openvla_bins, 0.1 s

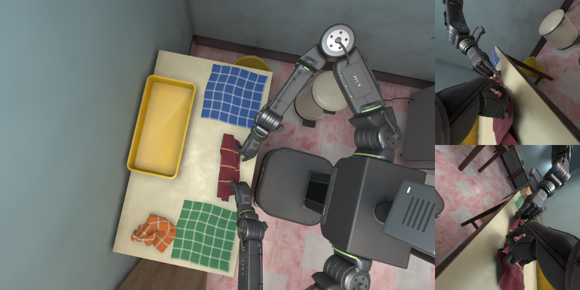R 110 19 972, -34 6 94, -20 97 -13, 0, tips 16 64 89, 19 82 106, 5 30 101, -11 38 102, -23 40 92. L 82 182 959, -32 -4 95, -20 98 -2, 0, tips 17 -57 91, 18 -67 105, 4 -31 101, -11 -38 102, -23 -73 92. Base. Camera 995, 0 -8 -100

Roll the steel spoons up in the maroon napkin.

128 128 128 128 128 128 0 128 128 128 128 128 128 128 128 128 128 128 128 128 128 128 128 128 128 128 128 128 2 128 128 128 128 128 128 128 128 128 128 128 128 128 128 128 128 128 128
